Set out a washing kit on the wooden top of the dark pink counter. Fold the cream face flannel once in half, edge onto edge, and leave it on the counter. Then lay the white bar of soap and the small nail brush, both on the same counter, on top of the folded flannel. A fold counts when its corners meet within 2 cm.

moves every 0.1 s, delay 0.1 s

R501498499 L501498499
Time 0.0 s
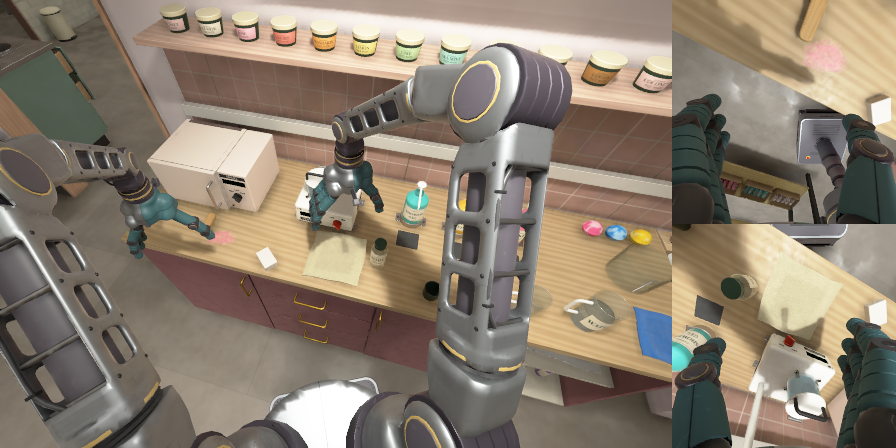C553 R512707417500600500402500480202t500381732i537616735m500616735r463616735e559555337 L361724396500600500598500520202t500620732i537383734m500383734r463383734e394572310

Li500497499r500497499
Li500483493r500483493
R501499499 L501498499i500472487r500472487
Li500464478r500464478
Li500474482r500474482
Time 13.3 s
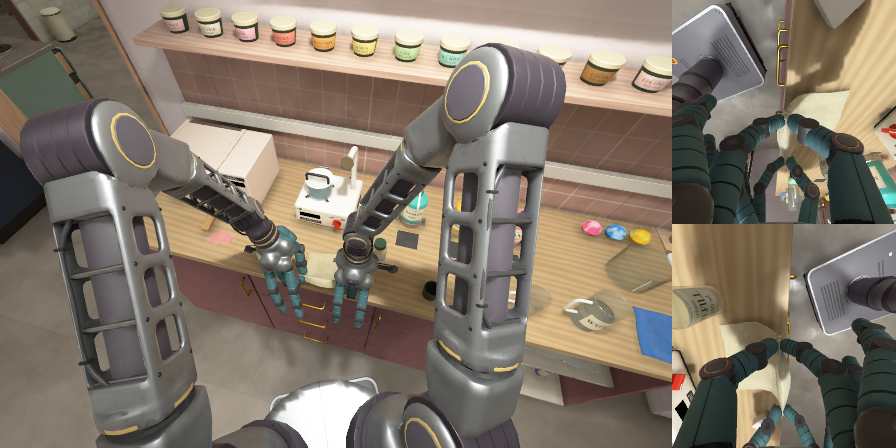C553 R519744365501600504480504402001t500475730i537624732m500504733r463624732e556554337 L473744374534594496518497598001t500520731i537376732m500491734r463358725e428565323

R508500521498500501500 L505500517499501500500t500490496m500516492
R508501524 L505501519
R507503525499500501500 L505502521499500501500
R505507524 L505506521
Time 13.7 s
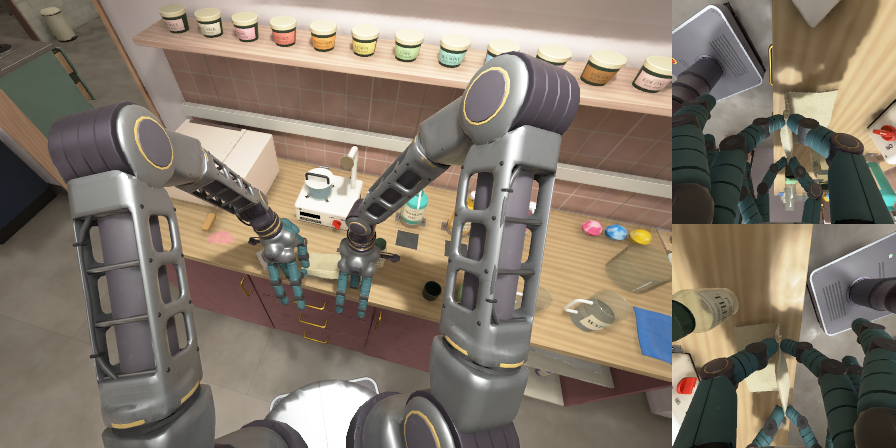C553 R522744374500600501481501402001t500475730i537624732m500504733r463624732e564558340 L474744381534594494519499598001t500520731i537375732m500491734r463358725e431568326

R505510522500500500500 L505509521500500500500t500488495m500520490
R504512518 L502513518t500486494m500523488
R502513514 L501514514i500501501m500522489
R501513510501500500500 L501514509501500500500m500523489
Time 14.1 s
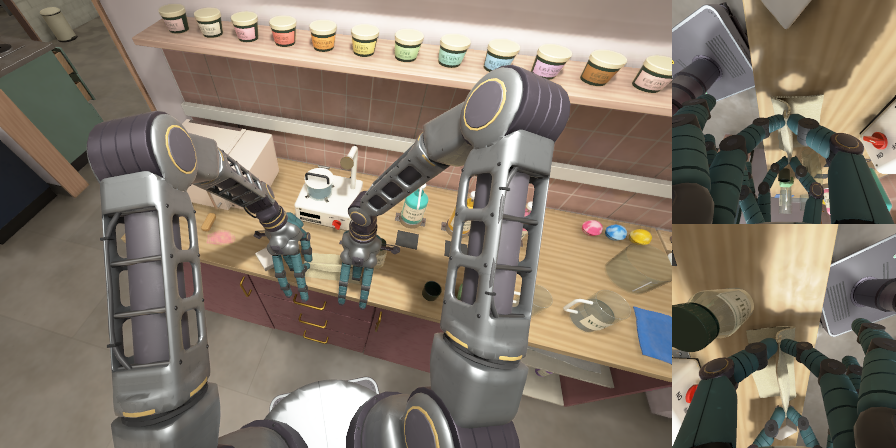C553 R524749382500600499481499402001t500475730i537624732m500504733r463624732e567565345 L476749389534594492520501598000t500520731i537375732m500491734r463358725e436574331

R500512506 L501512505t500488496i500502501m500520491
R500508503 L500509503t500489496m500518491r500501500
R500505501 L500506501i500501500m500518492
R500502500 Lt500491497m500516493r500502501
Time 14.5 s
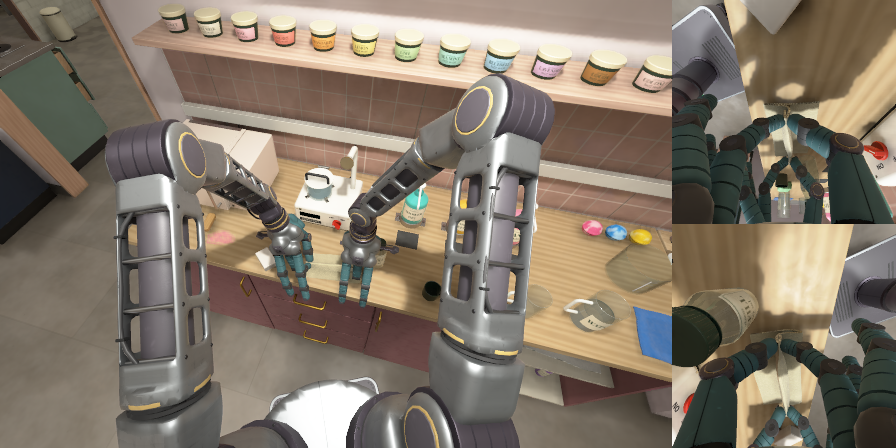C553 R524754385500600499481500402001t500475730i537624732m500504733r463624732e567570349 L477754392534594492520501598000t500520731i537377733m500491734r463360725e436580335

Li500499499r500506503
hold
Lt500490496r500505503
Lr500505503
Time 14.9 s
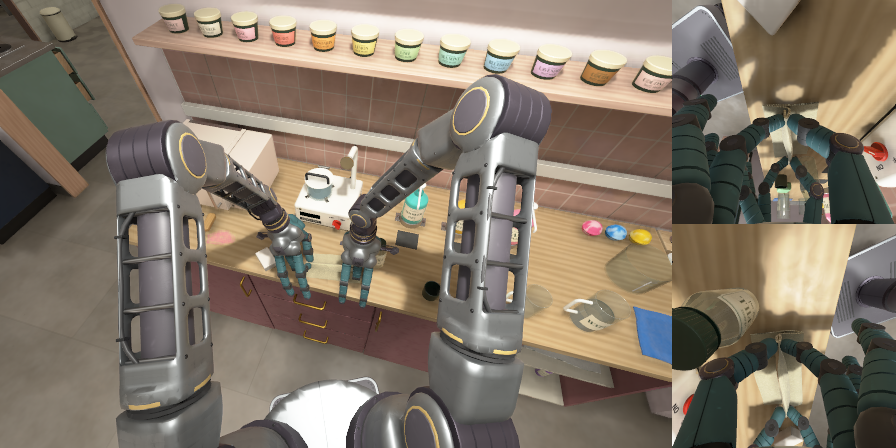C553 R524755385500600500481500402001t500475730i537624732m500504733r463624732e566570349 L477755393534594493520500598001t500520731i537377732m500491734r463366728e436581335

L499499499i500499500
R499498499 Lr500502501
hold
hold
hold
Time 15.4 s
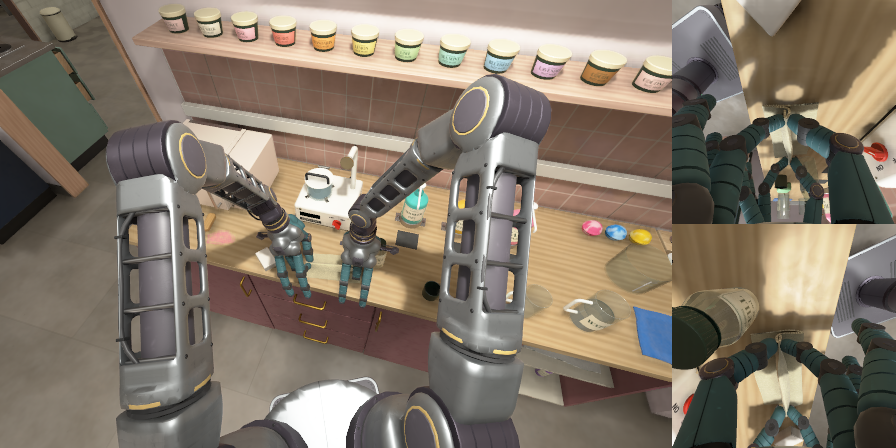C553 R524755385500600500481500402001t500475730i537624732m500504733r463624732e566570349 L477755393534594493520500598001t500520731i537376732m500491734r463369730e436581335

R500498501t500518493i500504498m500474485r500504498 L500498501t500492497i500496498m500513494r500497498
R501497504t500508497i500519490m500494494r500519490 L500497503t500501499i500481490m500499497r500484490
R501495507t500496501i500531482m500518501r500528484 L501496507t500510500i500478488m500484499r500479487
R501494509t500491502i500527482m500526502r500531479 L501495510t500513501i500473483m500479501r500479486
R502493511t500489503i500520485m500526503r500523483 L502493512t500512501i500479485m500481502r500484487
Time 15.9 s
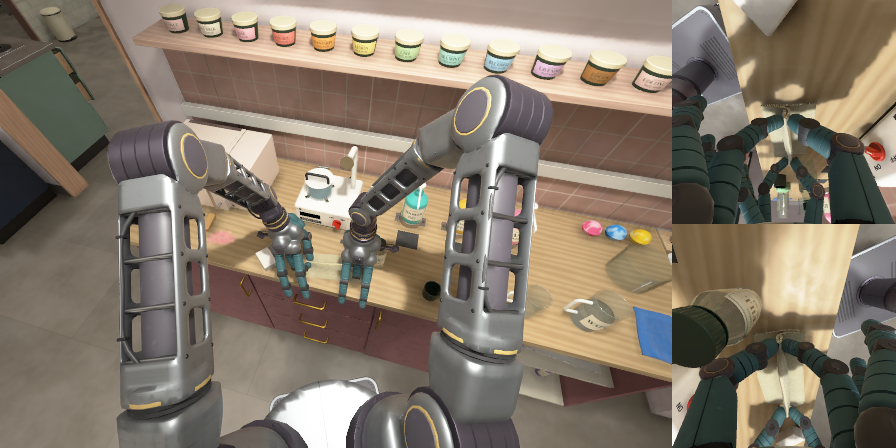C553 R524754387500600500481500402005t500476730i537643723m500509732r463642723e567571349 L477754394534594493520500598007t500522731i537360724m500487733r463355722e437581336

R502493512t500493501i500512490m500513501r500513490 L502492511i500484487m500491501r500490491e501506503
R502490511m500503500 L501490510r500492493
R501487508 L500487508t500501500
R500482506 L501482506
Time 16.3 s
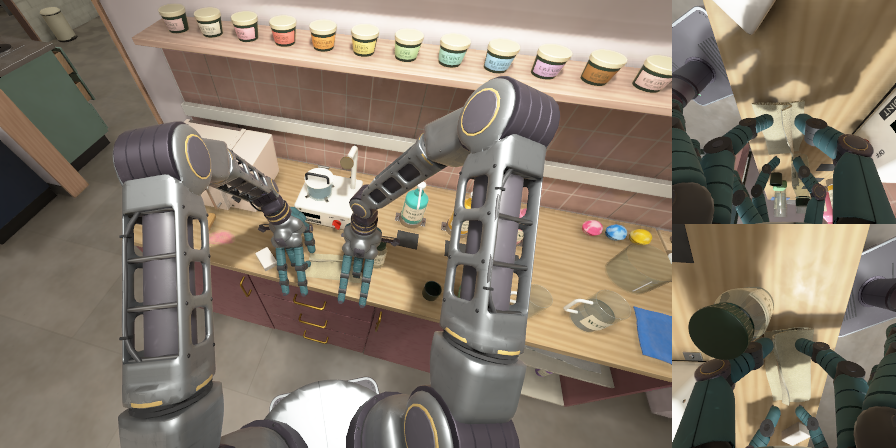C553 R525752392500600500481500402037t500466732i537663707m500532734r463665706e570571349 L477751399534594493520501598036t500533732i537337708m500469735r463338709e438582336

R500479502 L501479503
R499477496 L499477496
R498476489t500501500 L497476489
R496478480 L496477480
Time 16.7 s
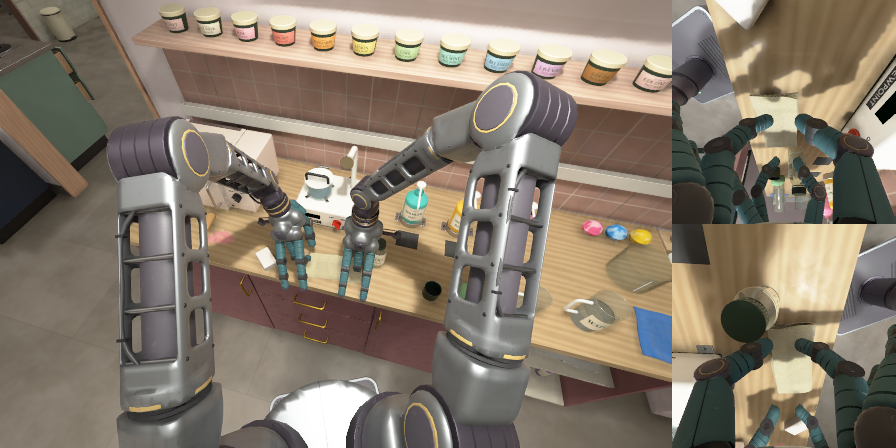C553 R525744393500600500481500402037t500466732i537664707m500531734r463664706e572567345 L478744400534594493520500598036t500534732i537336707m500469735r463336707e438577333

R495480475 L496479475
R495483475 L496483475
R496486478 L496486479
R497490484499500500500 L497490484
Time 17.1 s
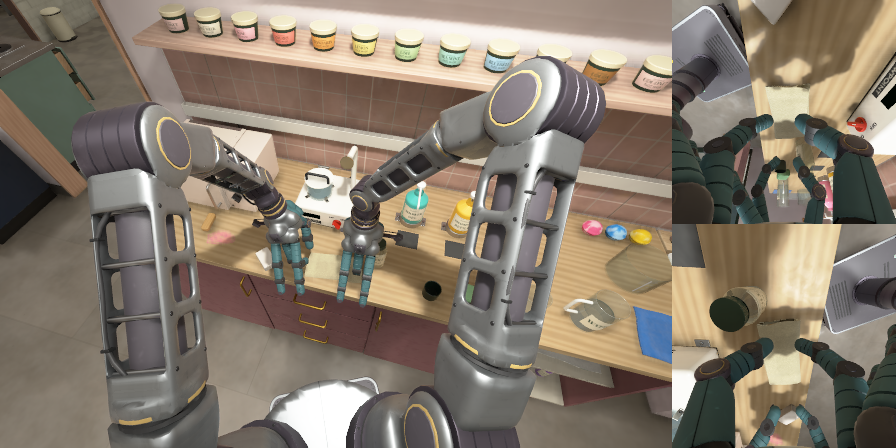C553 R524736385500600501480501402036t500467732i537664707m500531734r463664706e573559339 L477736393534594494519499598036t500534732i537336706m500469735r463336707e437567327

R499493489 L498493489
L499496494
R500498497
hold
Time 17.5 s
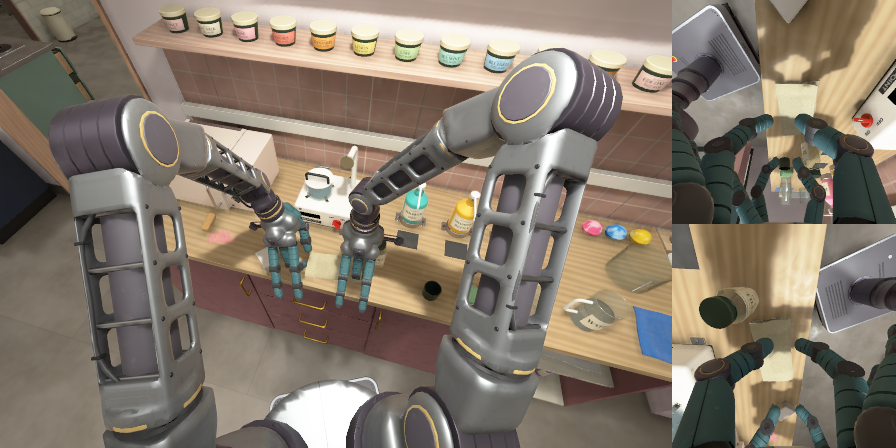C553 R523733381500600501480501402036t500467732i537664707m500531734r463665706e573556336 L476733388534594494519499598036t500534732i537336706m500469735r463336707e436564324

hold
hold
hold
R499498498 L500498498
Re496501503 L500497498
